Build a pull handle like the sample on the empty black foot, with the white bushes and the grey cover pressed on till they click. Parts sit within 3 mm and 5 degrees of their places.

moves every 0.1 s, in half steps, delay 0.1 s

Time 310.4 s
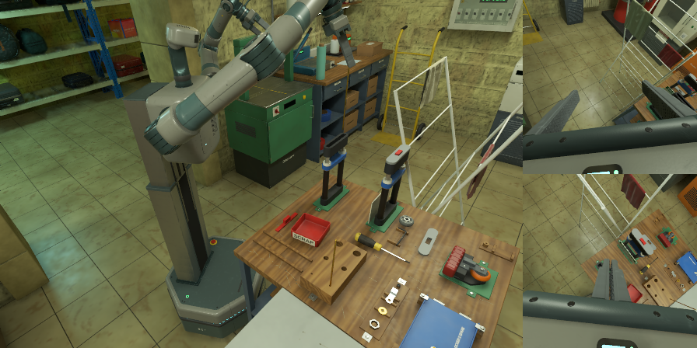C534 R578578530541591502505500400004e499551470 L512575655575566498527466410128e419588700

R504568515
R499546502
hold
hold
hold
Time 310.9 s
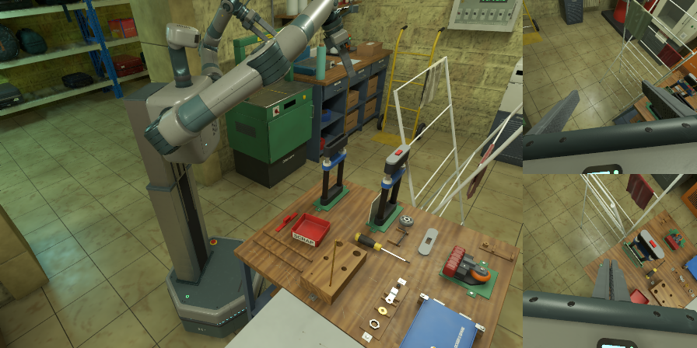C534 R580590535543590503505500400004e502556470 L513575654575566497527466410128e419588700

hold
hold
hold
hold
R495498496
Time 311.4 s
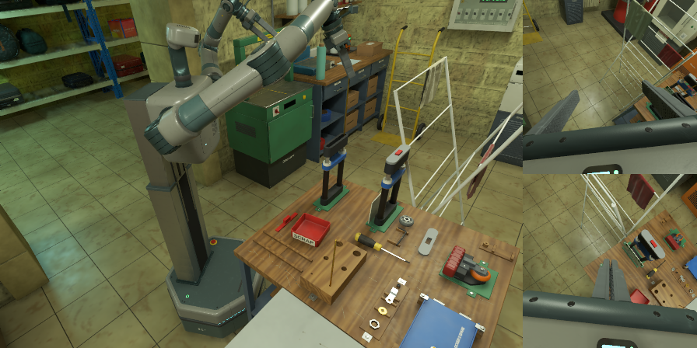C534 R580590536542591503505500400004e502557470 L512575655575566497527466410128e419588700

R495498496
hold
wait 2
R495498496
R495502496
R495506496
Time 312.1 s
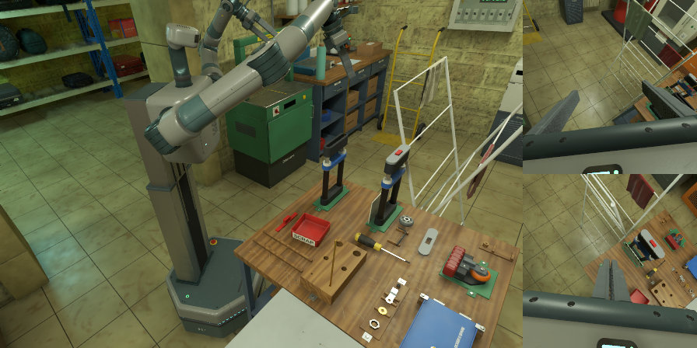C534 R580590535542591503505500400004e502557469 L512575655575566497527466410128e419588700

R497510497
R496510498
R496510498
R496510498
R496512498
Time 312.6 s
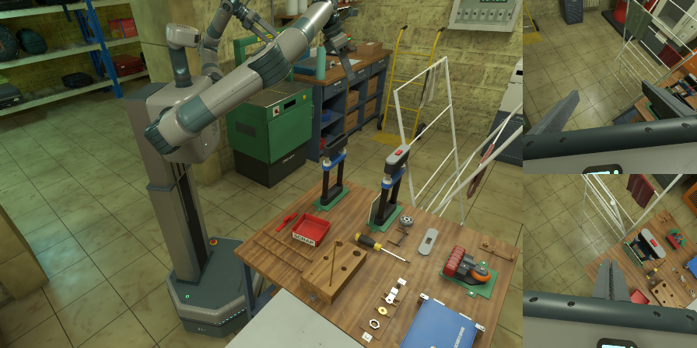C534 R580592535542591503505500400004e503558468 L513575655575566497527466410128e419588700

R496512498
R496512498
R496510498
R496510498
R497508497
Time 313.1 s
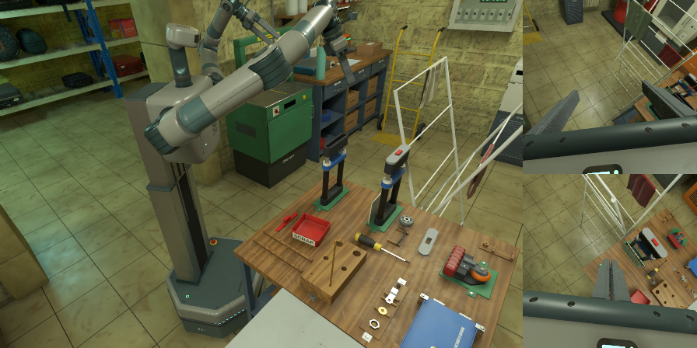C534 R580595535542591503505500400004e503559467 L512575655575566497527466410128e419588700

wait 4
R496498498
hold
R496498500
hold
R496498500
hold
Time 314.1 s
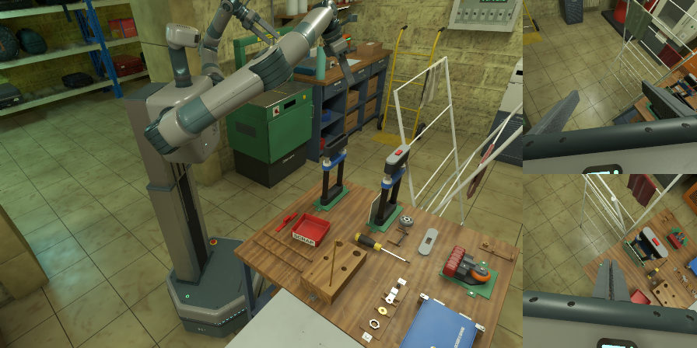C534 R580596535542591503505500400004e504559467 L512575655575566497527466410128e419588700

hold
R496518498
R496542498
R497572497
R497594497
R496606498
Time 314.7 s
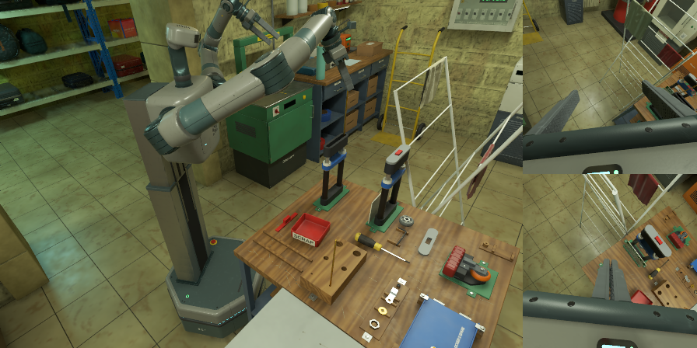C534 R580603535543590502505500400004e505562465 L512575655575566497527466410128e419588700

R496612498e520548480
R496614498
R496614498
R496614498
R496612498
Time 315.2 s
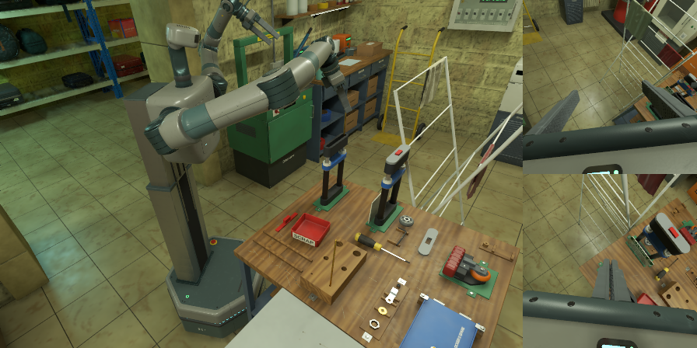C534 R580626535543590502505500400004e508572460 L512575655575566497527466410128e419589700

R496600498
R496584498
R496566498
R496552498
R496534498
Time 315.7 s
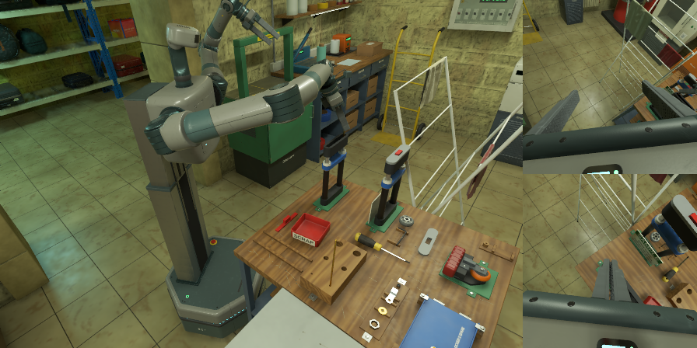C534 R580645535542591502505500400004e512582458 L513575655575566497527466410128e419589700

hold
hold
hold
hold
R496496498500500500517
hold
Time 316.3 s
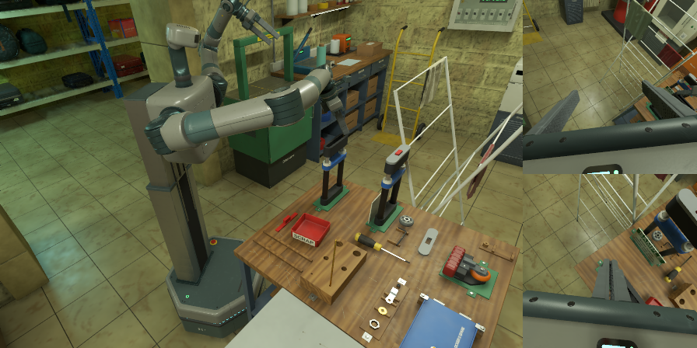C534 R580648535542591503505500400004e512584458 L512575655575566497527466410128e419589700

hold
hold
hold
hold
R498476499
R496452494
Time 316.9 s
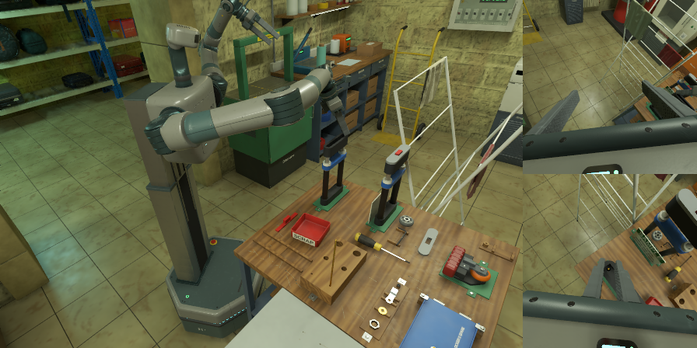C534 R580648535542591503505500400021e512584458 L512575655575566497527466410128e419588700

R493424477
R484412452500502500503
R476428415
R469456386500502500500
R465484366
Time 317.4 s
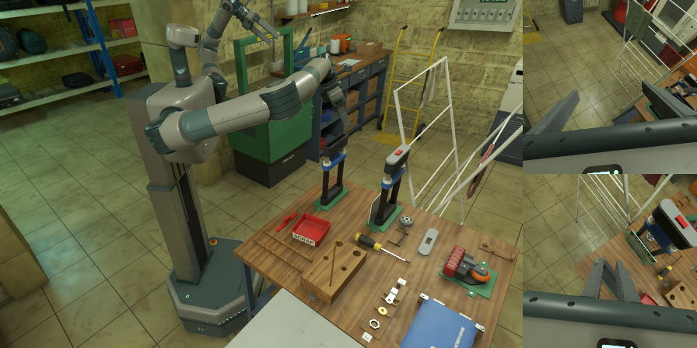C534 R578636530542591502505500400024e509578453 L512575655575566497527466410128e419588700

R463498357500502500500e449502377
R461504356500504500500e444506379
R461506356500504500503e439510381
R460506358e434516386
R461506356e427518387
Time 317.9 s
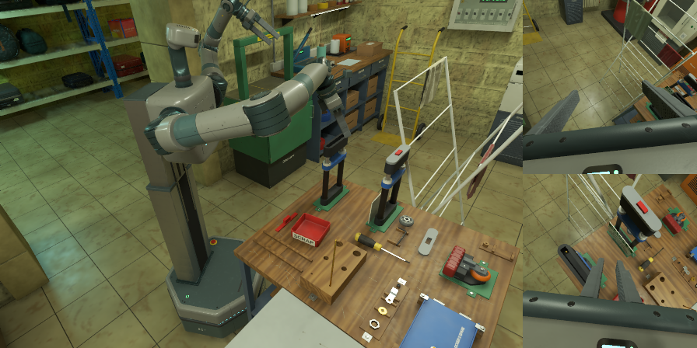C534 R572634502543590502503500400026e499578428 L513575654575566497527466410128e419589700

R462506354499502502500
R462506354
R462506354499504502500
R461506356
R461506356
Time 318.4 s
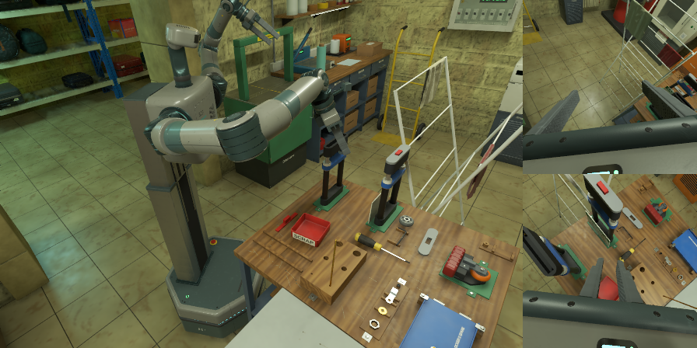C534 R565636474543590501502500400027e483582406 L512575655575566497527466410128e419589700

R461506356500502500503e405526419
R461506356e404526425
R461506356500504500500e404528431
R459506355e405530438
R462506354500504500500e406528445
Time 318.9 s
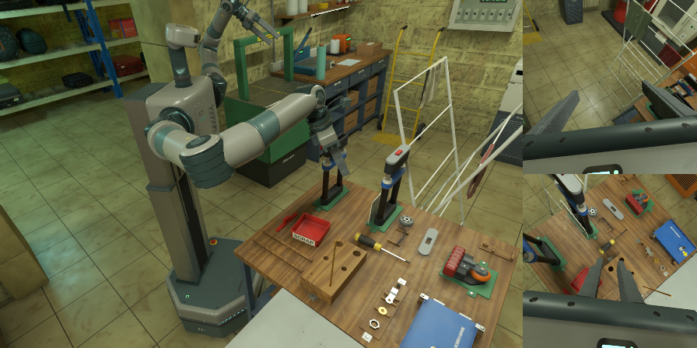C534 R557637445543590501500501400030e464588390 L512575655575566497527466410128e419589700

R462506354
R461506356
R461510356500502500503
R463514361500504500500
R468540379
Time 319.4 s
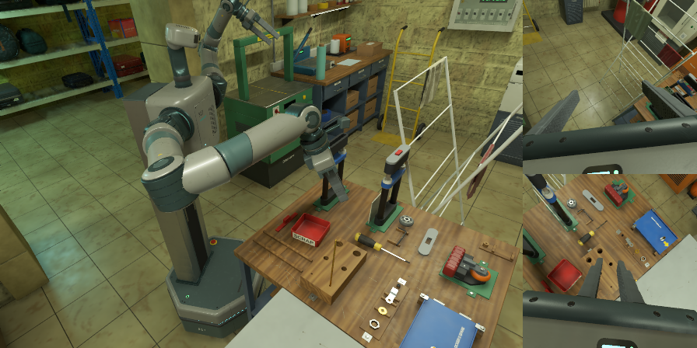C534 R550639417543590500499501400033e446594380 L512575654575566497527466410128e419589700

R475564404
R484576438
R490568467e475520491
R494546489e493512497
Re498504499
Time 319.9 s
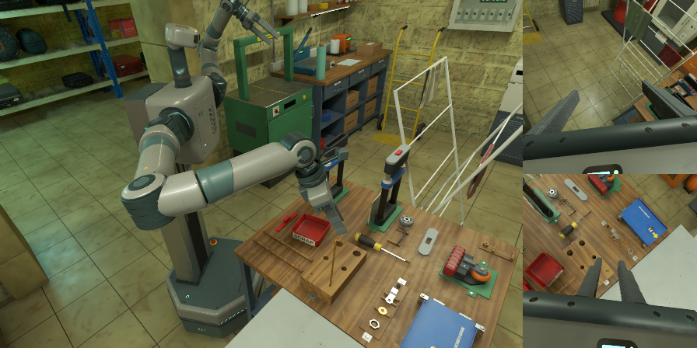C534 R546650399543590500497501400033e436601376 L512575654575566497527466410128e419589700

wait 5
R499498502
hold
hold
R499498502
hold
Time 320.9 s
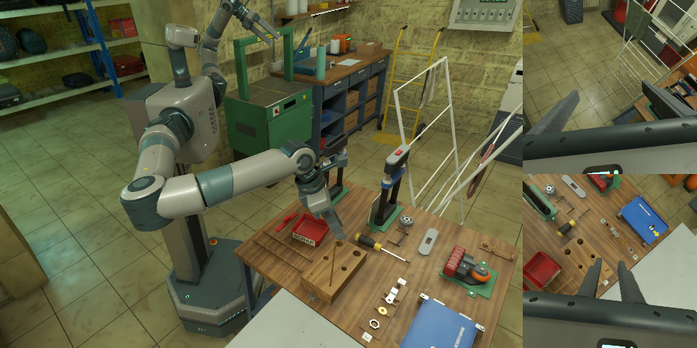C534 R546653398543590500497501400033e435602376 L512575654575566497527466410128e419589700

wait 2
R497516501500502500500
R496534500
R496546500
R496546500
R497532501
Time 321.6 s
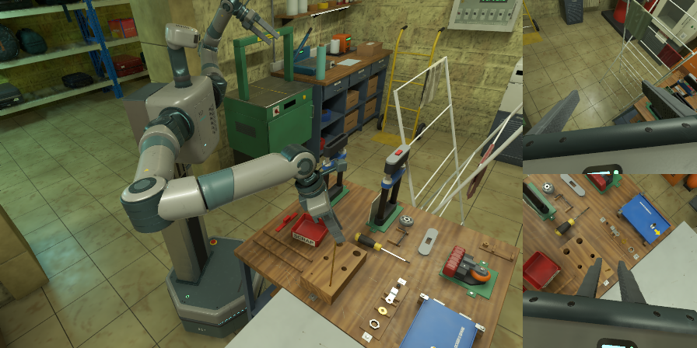C534 R545657399543590499496501400033e435603376 L512575654575566497527466410128e419589700

R497518501
hold
hold
hold
R498498499502500501468
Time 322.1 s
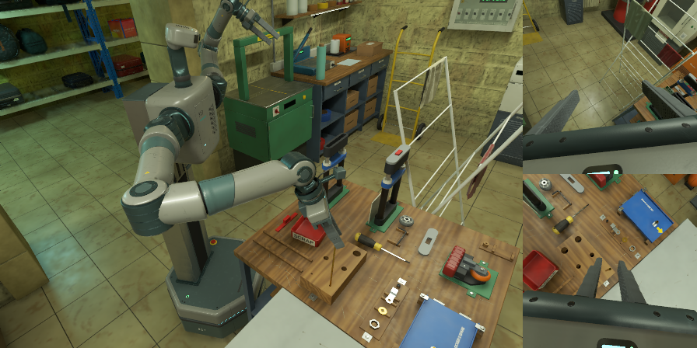C534 R545661399543590499496501400033e435605376 L512575654575566497527466410128e419589700

hold
hold
hold
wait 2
R497476501
R497450501
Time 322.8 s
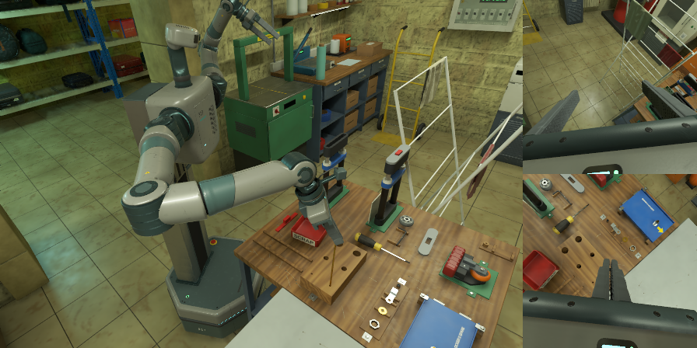C534 R545661398542591500496502400004e435605376 L512575654575566497527466410128e419589700

R499412502
R499386506e510460507
R501370527e521450512
R502370549498500499500e530444516
R506384581e543444521
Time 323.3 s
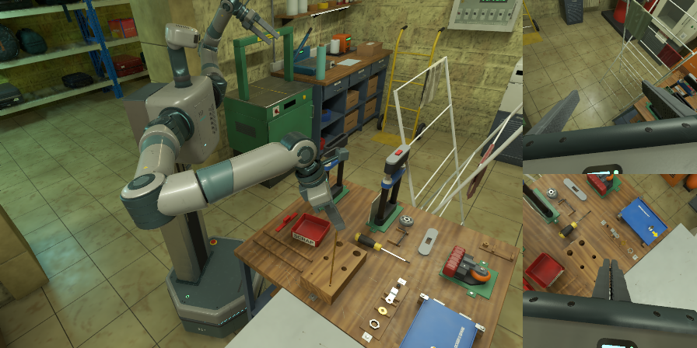C534 R546646399543590500496502400004e436599377 L512575654575566498527466410128e419589700

R510402605e554446526
R512416621e562446532
R514422626e567446536
R513424630501500498500e567444541
R513424630e572438549
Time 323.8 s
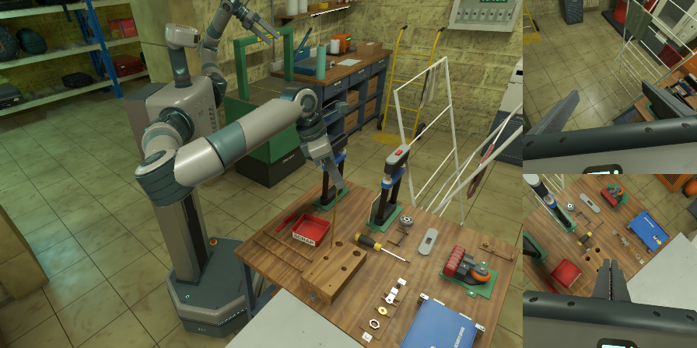C534 R548626419543590499496501400004e447588382 L512575654575566498527466410128e419589700

R513424630
R513426630
R513426630
R513426628498500499500
R513426630e567428580
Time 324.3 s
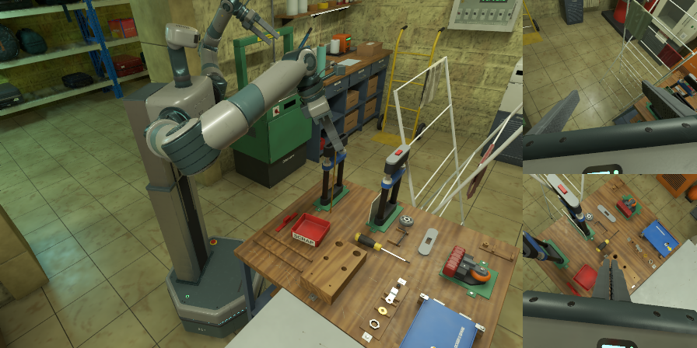C534 R551611445543590499496501400004e461576392 L512575654575566498527466410128e419589700

R513426630
R511426629
R511426629501500498500
R513426628
R513426628
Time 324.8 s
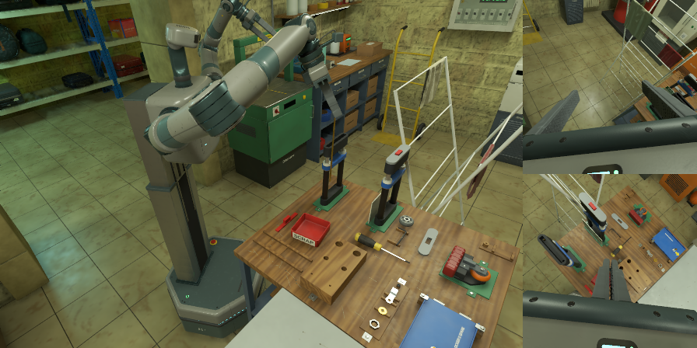C534 R555597471543590498496500400004e474562409 L512575655575566498527466410128e419589700

R513424628
R512426627
R511428629e536440623
R511438625
R509482609499500497500
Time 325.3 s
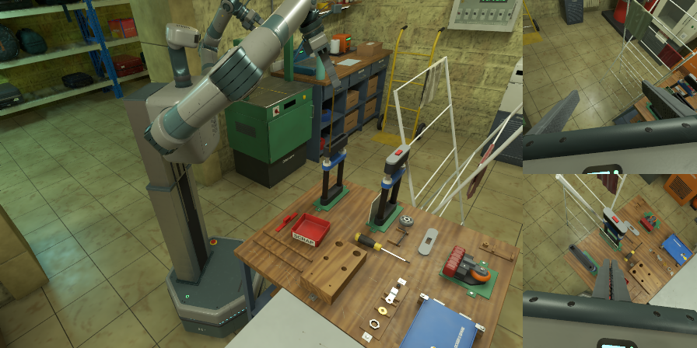C534 R558583497543590498496500400004e484550431 L513575655575566498527466410128e419589700

R507532584
R505564548
R502566521
R498548504
hold
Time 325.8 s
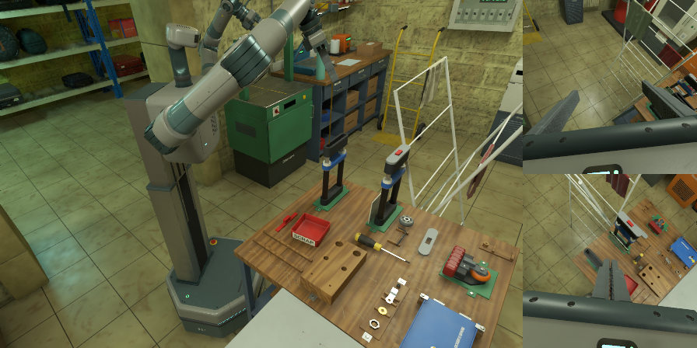C534 R560587513544590498496499400004e489549443 L513575655575566497527466410128e419588700

hold
hold
hold
hold
hold
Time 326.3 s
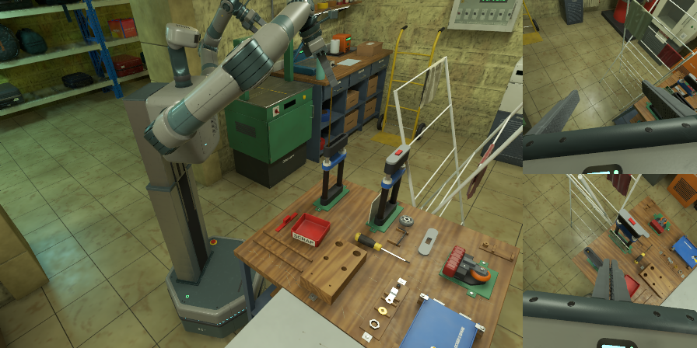C534 R560590513544590498496500400004e490550442 L512575655575566497527466410128e419589700

hold
R495498496
R495496496
hold
hold
R497498497
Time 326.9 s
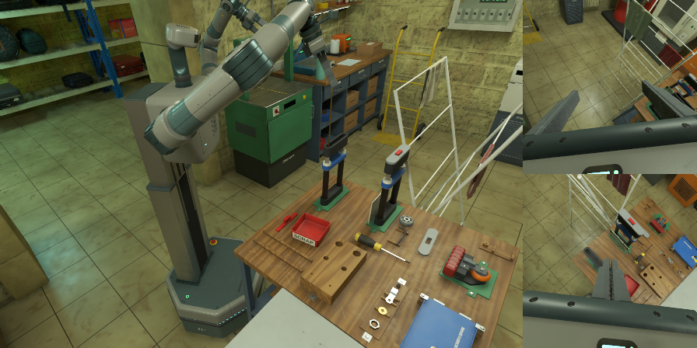C534 R560590513544590498496500400004e490550442 L512575655575566497527466410128e419589700

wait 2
R496500498
R495504498
R494508499
R496510498
R496510498
R496512498
